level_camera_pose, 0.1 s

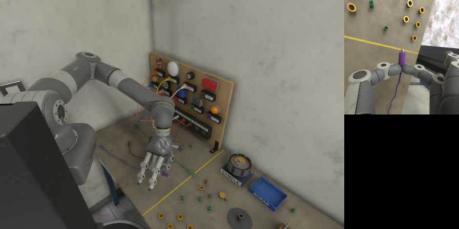R -46 663 508, -4 92 -38, -56 -33 -76, 0, tips 0 -13 158, 30 101 173, 0 10 160, -30 98 175. Base. Camera 798, 0 58 82, 100 0 0
R489666377496592462444467424000t500500500i500500500m500500500r500500500 B500500500

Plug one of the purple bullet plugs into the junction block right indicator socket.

R495658385492591459457459419000t500507496i500497502m500489494r500497501
